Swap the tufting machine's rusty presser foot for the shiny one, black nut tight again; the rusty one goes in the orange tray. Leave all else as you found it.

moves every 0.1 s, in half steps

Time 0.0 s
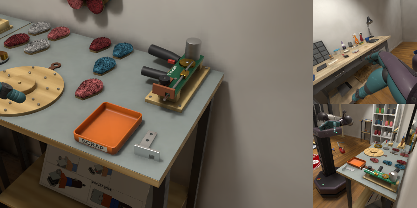C537 R452562332586550490504474403096t515488623i521606624m504606625r487607622l472604602e321563346

R501500497
B504501500
B515503500
B530507500
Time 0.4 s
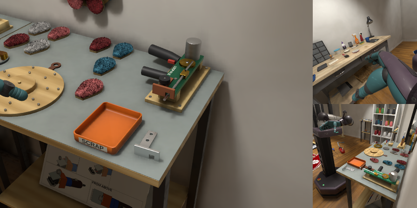C537 R453562334586550490504475403096t515488623i521606624m504606625r487607622l472604602e322564347

B544510499
B554513499
B560514499
B561514500
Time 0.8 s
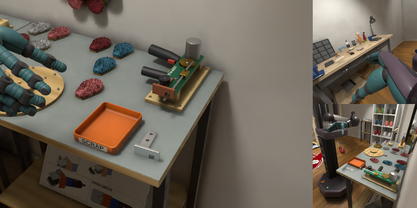C537 R463562356586550490504474403096t515488623i521606624m504606625r487607622l472604602e331564367

B557512500
B549510500
B538508499
B523505499
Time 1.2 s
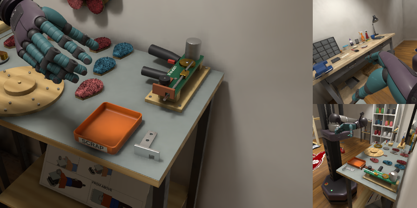C537 R472562373586550489503474403096t515488623i521606624m504606625r487607622l472604602e340564386

hold
hold
hold
R503500501
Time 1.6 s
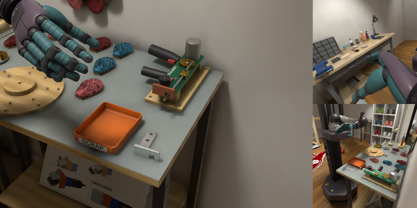C537 R472562373586550490503474403096t515488623i521606624m504606625r487607622l472604602e341563387

hold
hold
hold
hold
hold
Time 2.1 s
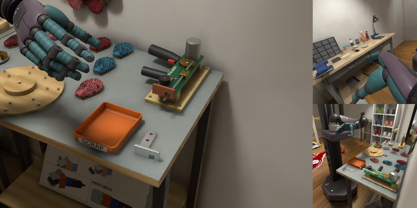C537 R472562374586550490503474403096t515488623i521606624m504606625r487607622l472604602e341564388

Rr500497501
Ri501500500m501500500r500476499l501488505
Ri502500500m502500500r501442481l505457504
Ri502500500r502441455l507438480
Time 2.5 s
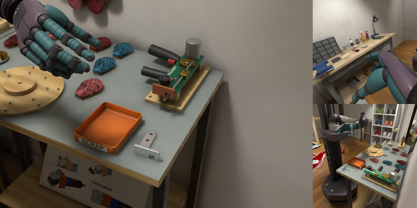C537 R472562374586550490503474403096t515488623i523605624m505606625r488561613l475574609e341564388

Rr503463450l505451456
Rl503479459
Rr501499489l501498478
Rl500501492
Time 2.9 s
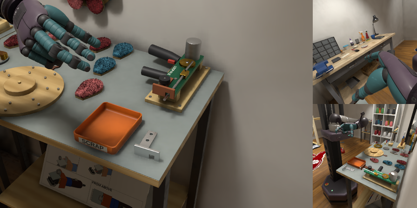C537 R472562374586550490503474403096t515488623i523606624m506606625r490539570l479538563e341564388

R507498496498500504500t500508501i500489501m500492500r500501496l500501495
R523494492492496517500t500512501i500485501m500488500
R539488487483492532500t500513501i501487500m500488500
R555486482477486550500t500512500i501489500m500488500
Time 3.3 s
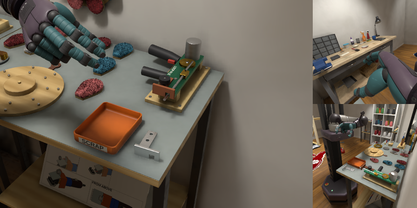C537 R476561373580559488509469405076t515501624i524590625m506594625r490540566l479539559e344558392

R561488476473480562500t500513500i500488500m500488500
R559494474473472576500t500512500i500488500m501488500
R550504478475462584500t500512500i500488500m501488500
R532518491483450589500t500511500i500489500m500488500
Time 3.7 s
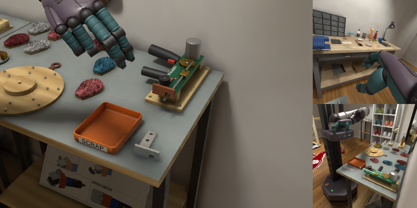C537 R484562370549586488540465415046t515516624i524575625m507578625r490540566l479539559e356528400

R512536511493440587500t500510500i500495500m500489500
R493556545507428578500t500503500i500496500m500495500
R485570578518422566500t500503500m500497500
R488580612528420544500t500501500
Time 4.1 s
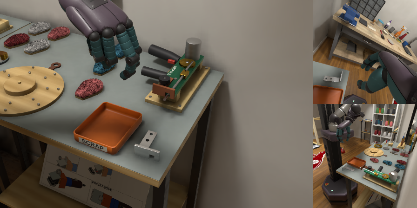C537 R482572378508600502580494441033t515522624i524569625m506570625r490540566l479539559e370492388

R501578632532424520500t501510498i499495499m500494498r500500498l500500499
R522574643535430495500t500501500i500499500m500499500r499500500l500500501
R544564640532440475500t500500501i500501500l500500501
R569552624527450457500t499497501r500500501
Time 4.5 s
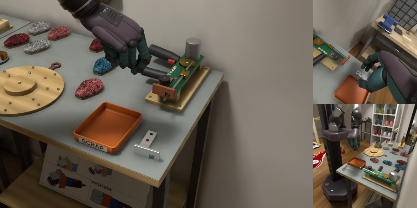C537 R486584403505597522597500477029t515525625i524568625m506569625r490540566l478539560e388478380

R583538601521462444500t500499500
R583522568513474442500
R568510537507486448500
R542502514505494466500
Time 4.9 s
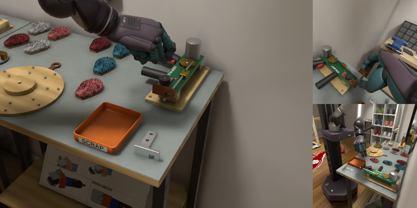C537 R500588416530590531595471491030t515524624i524569625m506569625r490540566l478539560e396486393

hold
R506500498501500494500
hold
hold
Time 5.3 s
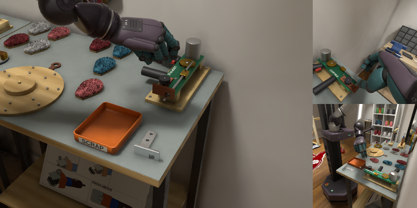C537 R501588416534588532594467491030t515524624i524569625m506569625r490540566l478539560e396490396

R509504506507532515500
R514508515512562530500
R513510527512582545500e428622569
R508508531507584548500e475600558
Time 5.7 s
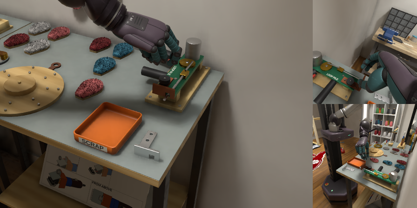C537 R503590419528592527590485460030t515524624i524569625m506569625r490540566l478539560e387502404

R509504525498588549500e540558541
R515504516488592548500e593534536
R518504517483600548500e630542536
R516506518482606542500
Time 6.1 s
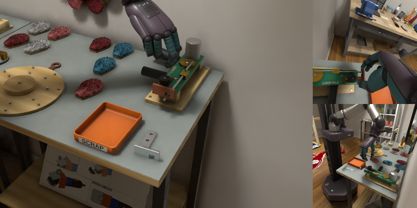C537 R504591422511599510557502418030t515524624i524569625m506569625r490540566l478539560e397511411

R513512518485610536500
R510518515490614525500
R509522511495616515500
R506528506500618507500
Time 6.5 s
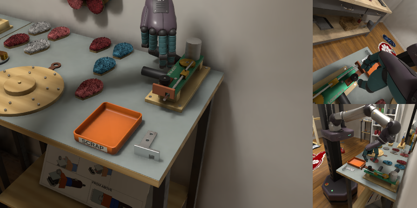C537 R505594425501600500494500400030t515524624i524569625m506569625r490540566l478539560e423524414

R503532501500606504500
R501532497502574503500
R501528497502540503500
hold
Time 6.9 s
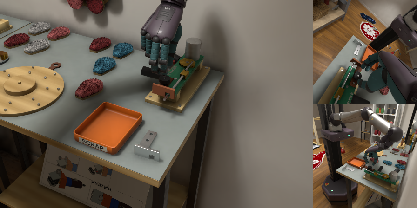C537 R506599425500600499455500411030t515524624i524569625m506569625r490540566l478539560e439530411

R499508498
hold
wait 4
R500498496
R500498493
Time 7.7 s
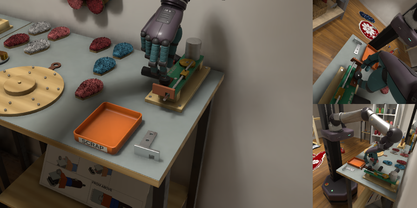C537 R506600425500600500454500411030t515524624i524569625m506569625r490540566l478539560e440531411

hold
R500498496
hold
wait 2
Re509488492
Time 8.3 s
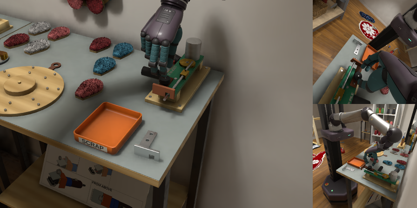C537 R506600425500600500454500411030t515524624i524569625m506569625r490540566l478539560e440530411

Re516474485
Re524462478
Re529460475
Re530462472
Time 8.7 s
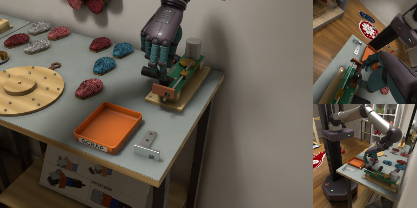C537 R506600425500600500454500411030t515524624i524569625m506569625r490540566l478539560e443525408

Re533466470
Re533470470
Re535474469
Re536476468
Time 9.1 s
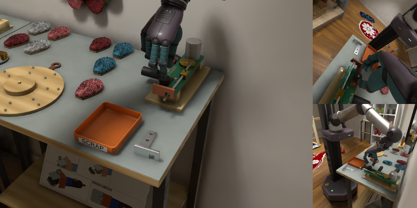C537 R506600425500600500454500411030t515524624i524569625m506569625r490540566l478539560e448519403

Re533482470
hold
hold
hold
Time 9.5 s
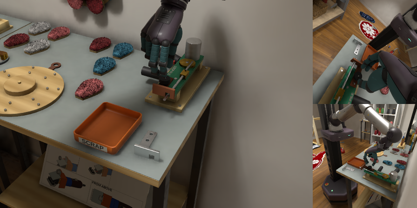C537 R506600425500600500454500411030t515524624i524569625m506569625r490540566l478539560e452516399

hold
R501510502
R504520502
R504528502
R502526499
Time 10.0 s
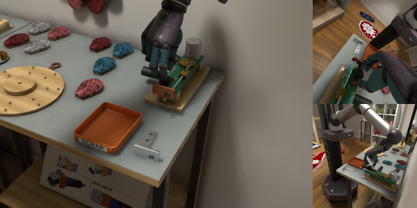C537 R506602426500600500454500411030t515524624i524569625m506569625r490540566l478539560e453519400

R499522498
R499518498
hold
hold
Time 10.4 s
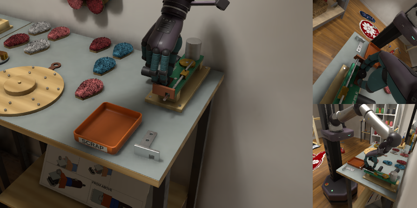C537 R506606426500600500454500411030t515524624i524569625m506569625r490540566l478539560e453521401

hold
hold
R498500497t500505500i500495500m500495500
R497500495500498500500
R497500495500496500500t500505500i500495500m500495500
